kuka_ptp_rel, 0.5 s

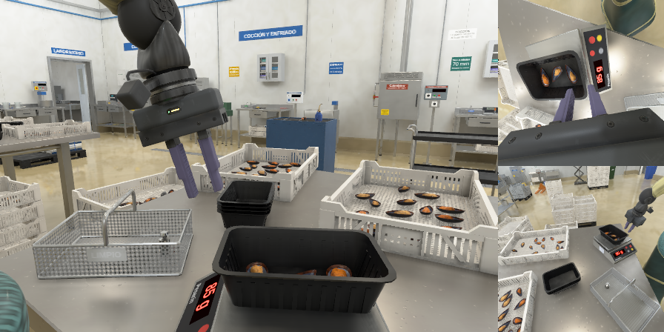R joints 2 9 -68 134 -6 31 -43, 163 -329 260, -11 -25 -96, 34 90 -28, 26. Torso joints 782. Camera -273 -268 386, 94 -27 -22, -28 -96 0

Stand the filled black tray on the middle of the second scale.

END
